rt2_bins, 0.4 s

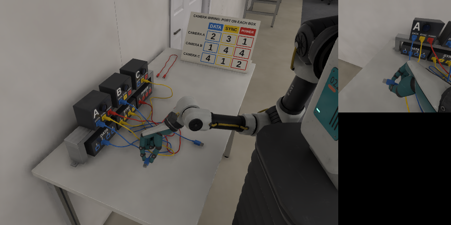R 449 -237 63, 19 51 -84, 92 -39 -3, 3, tips 15 34 125, 16 60 126, 7 45 63, -10 42 56, -22 42 51. Base. Camera 398 350 722, -3 -79 -62, -100 3 1

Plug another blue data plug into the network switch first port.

0 120 113 136 132 153 77 255 128 130 127 128 125 127 128 128 128 127 129 127 128 128 128 128 128 128
